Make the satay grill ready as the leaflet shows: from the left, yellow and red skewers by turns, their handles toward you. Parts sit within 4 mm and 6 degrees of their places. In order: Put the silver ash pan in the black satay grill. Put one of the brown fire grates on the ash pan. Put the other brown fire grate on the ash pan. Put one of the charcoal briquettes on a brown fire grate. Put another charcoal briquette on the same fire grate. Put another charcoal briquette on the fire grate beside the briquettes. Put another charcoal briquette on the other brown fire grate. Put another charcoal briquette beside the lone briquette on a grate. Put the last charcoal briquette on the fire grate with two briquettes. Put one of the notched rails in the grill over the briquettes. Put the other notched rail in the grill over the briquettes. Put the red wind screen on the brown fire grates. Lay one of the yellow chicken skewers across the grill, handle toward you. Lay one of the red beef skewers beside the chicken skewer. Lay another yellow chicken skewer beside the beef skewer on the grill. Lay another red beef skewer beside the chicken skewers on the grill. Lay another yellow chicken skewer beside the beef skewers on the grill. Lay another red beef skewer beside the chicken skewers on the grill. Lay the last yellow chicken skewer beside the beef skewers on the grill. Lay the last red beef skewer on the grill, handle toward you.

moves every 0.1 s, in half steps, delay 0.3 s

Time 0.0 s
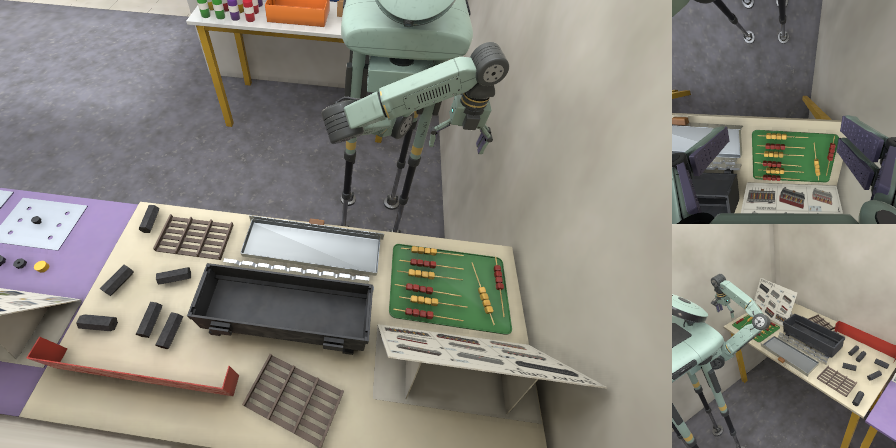C557 R585671429500600500600500490120e506653432

hold
R500494500
R500482500e500482500
R500464500e500464500
R500450500e500452500
R500444500e503450500
R500448500e503452500
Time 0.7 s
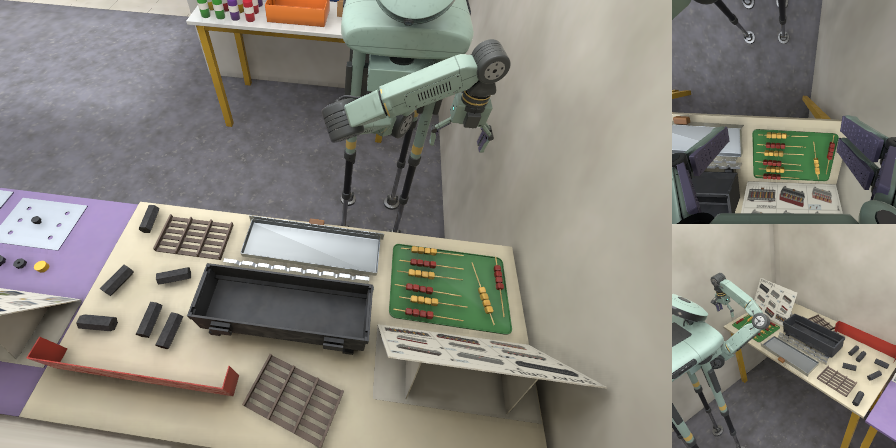C557 R585667429500600500600500490120e506649432

R500454500e500454500
R500460500e499456502
R500470500e496462499
R500484500e496478499
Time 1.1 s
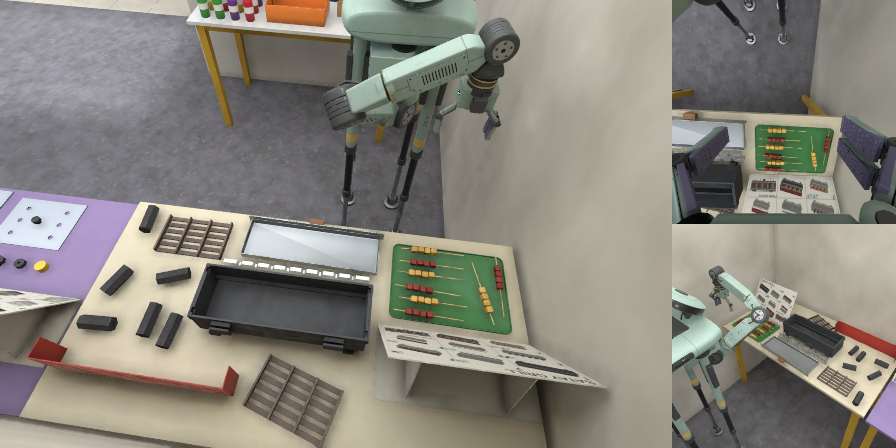C557 R585657429500600500600500490120e506642432

R500496500
hold
hold
hold
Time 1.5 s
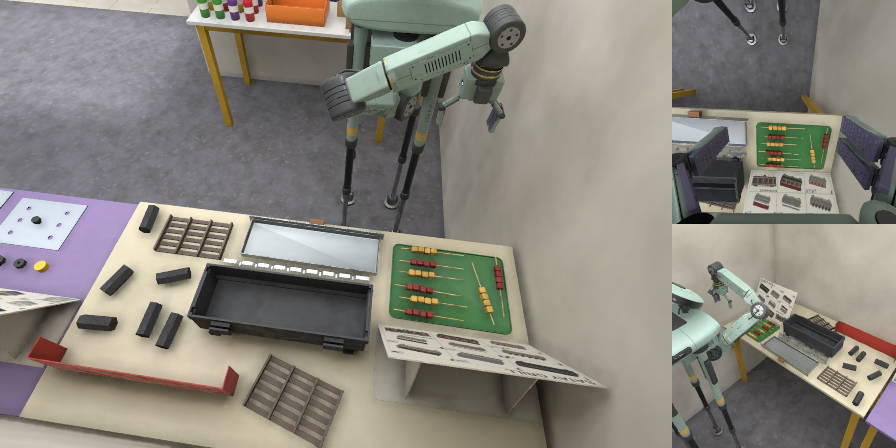C557 R585652429500600500600500490120e506634432

R482512497500508500460
R462530493500518500460
R437548489500530500460
R421560484500538500460e418540550
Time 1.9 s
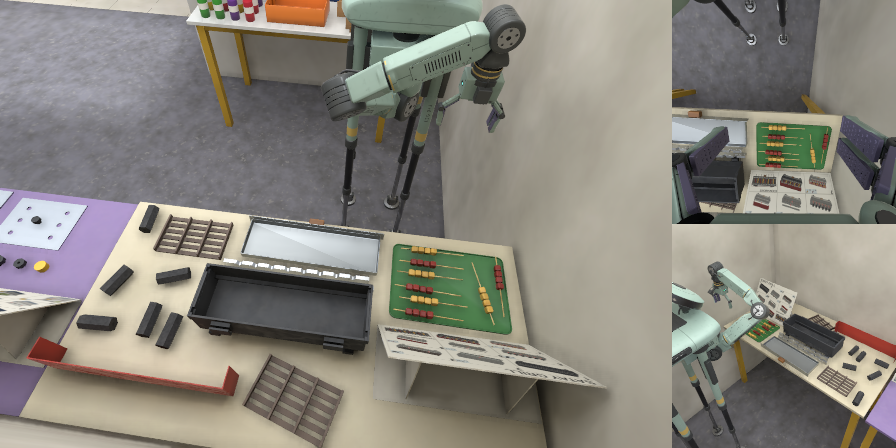C557 R584652428500600500599500488119e505635432

R411568484500542500460e408526583
R404572484500546500460e409532591
R402574483500548500460e418524606
R403576481500546500468e431524606
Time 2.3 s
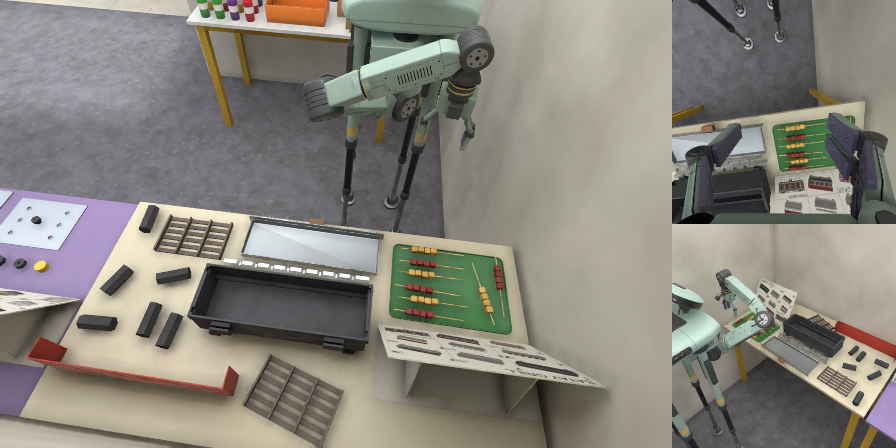C557 R568665426500600500593500464089e488642443

R402576483500546500500e443530600
R402574483500546500500e455520604
R402574483499546502500e464516601
R404570484499546502500e472526582
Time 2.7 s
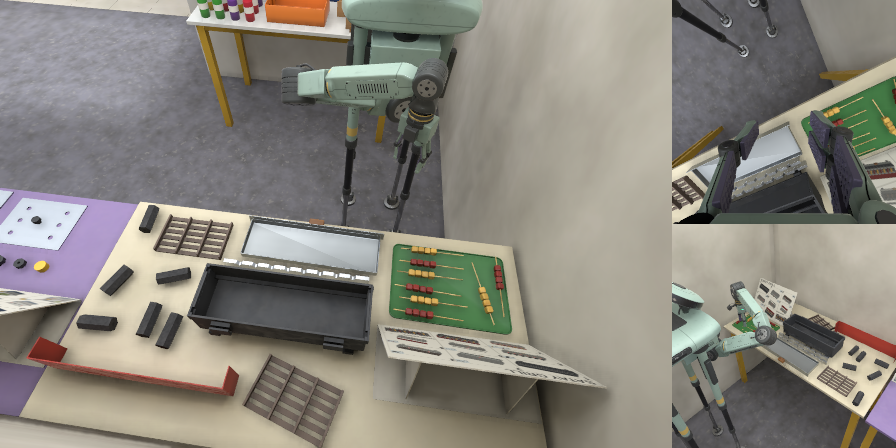C557 R548681422501600500576500435052e473649464

R404574484499546502500e476540567
R402576483499546502500e481542561
R403574481499546502500e484538556
R403572481499546502500e489534550
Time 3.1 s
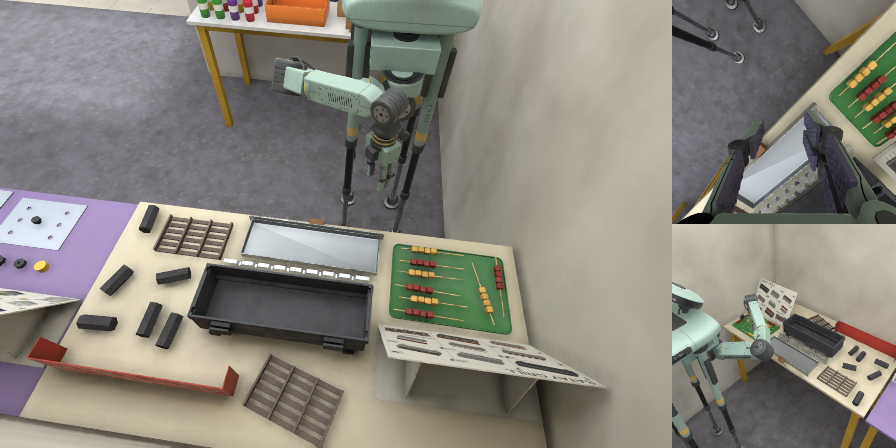C557 R527696419501600500550500413048e466655482

R403574481499546502500
R403574481499546502500
R408570482499544502500
R414564484499542502500
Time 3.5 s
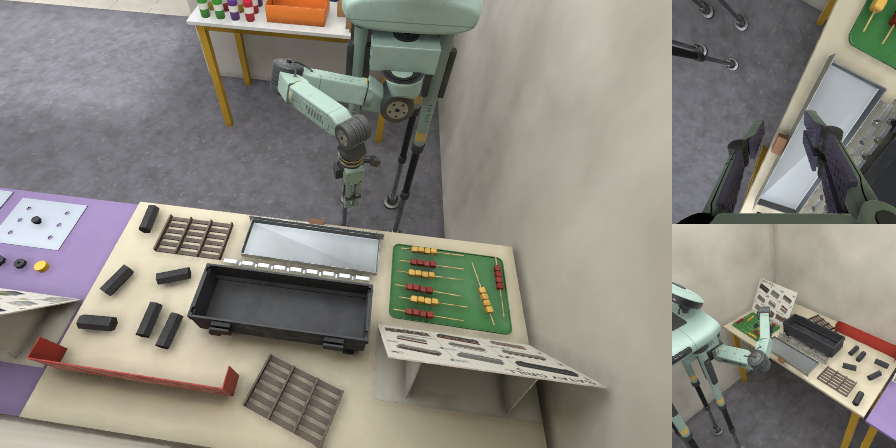C557 R509711415501600500522500402048e464661491

R434550487499532502500
R456534491499522502500
R479514494
hold
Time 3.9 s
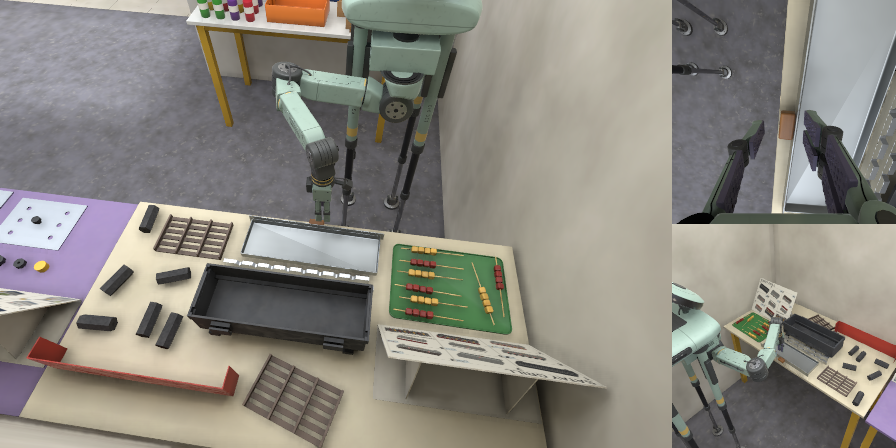C557 R490726412501600500489500401048e463669498

hold
hold
hold
R500514497
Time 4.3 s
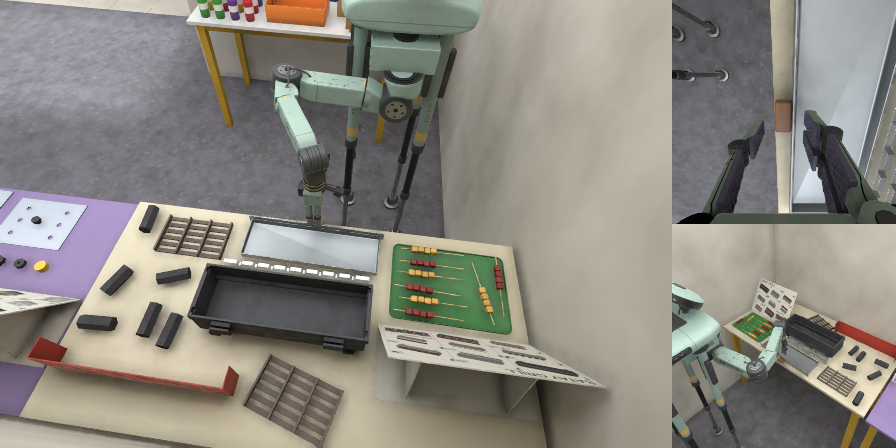C557 R487728412500600500485500401048e463670499

R500532497502502501500
R501548498
R501552498
R500546500
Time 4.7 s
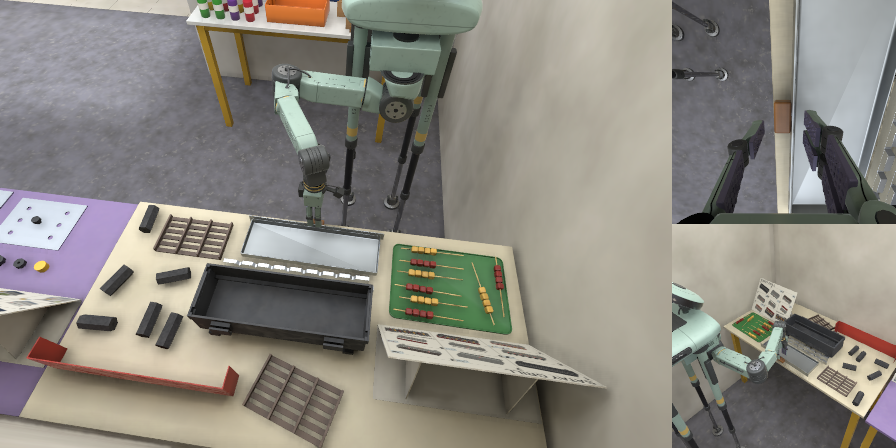C557 R487731411500600500484500401048e462671498

R500534500
R500516500
hold
hold
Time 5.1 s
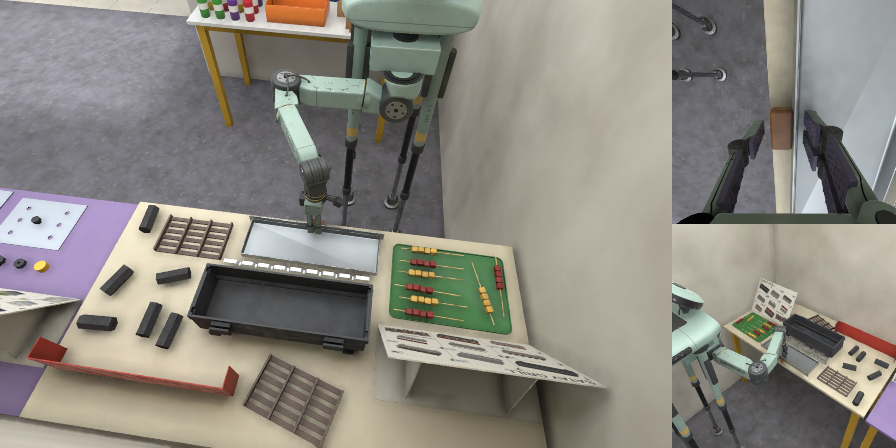C557 R487740411500600501484501401048e462675497

R500500500
R500500500500500500462
hold
hold
hold
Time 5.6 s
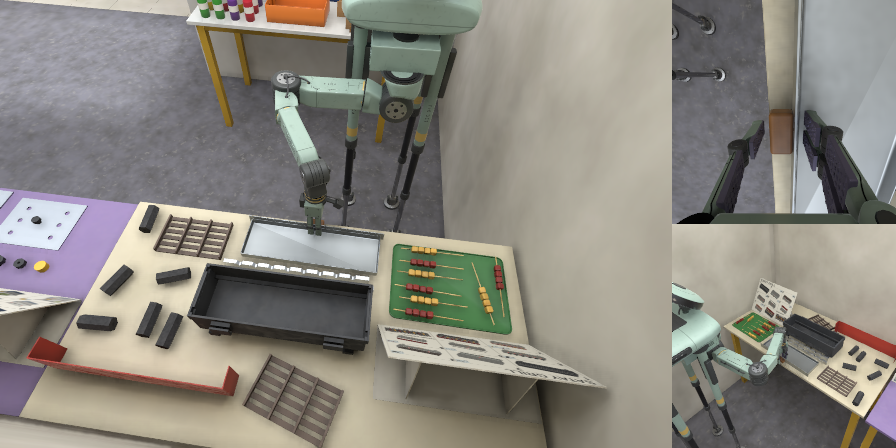C557 R487741411500600500484500401048e462676498

hold
hold
hold
hold
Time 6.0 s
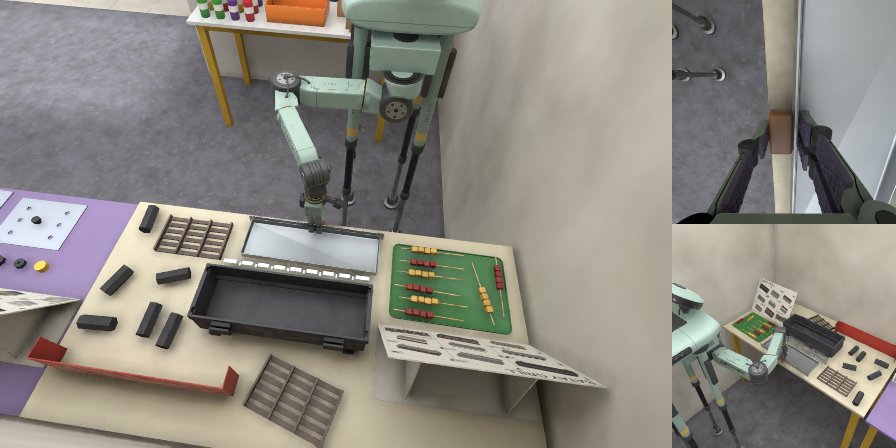C557 R487741411500600500484500401032e462676498

R500496500
R498476499
R495454494
R486438476497498500500
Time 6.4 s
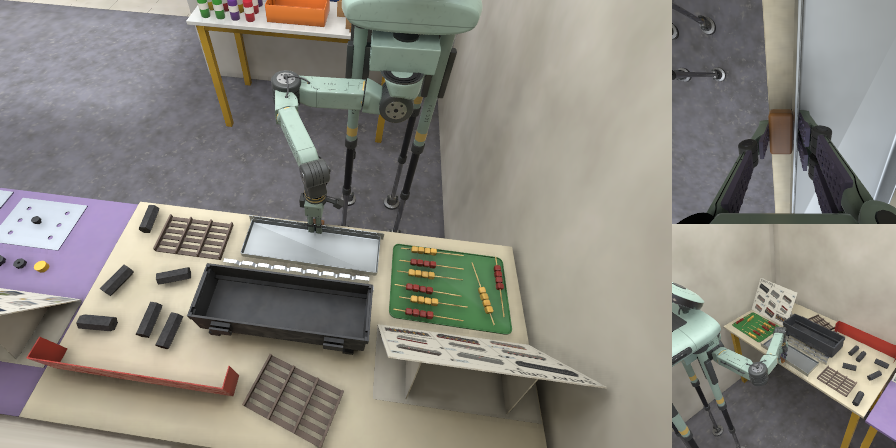C557 R487741411500600501484500401031e462676498

R477436457
R464460439497498500500
R458488430
R462504438
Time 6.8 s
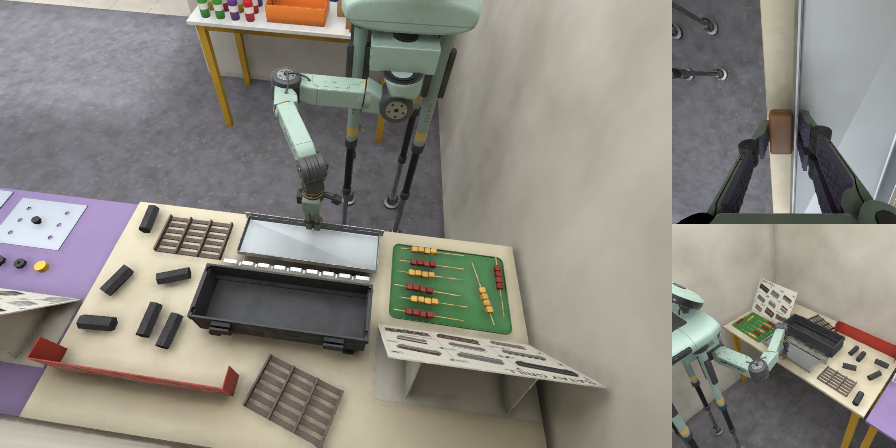C557 R484730407500600501485501401031e462671494

R471508452496500502500
R484504475
R495500491
hold
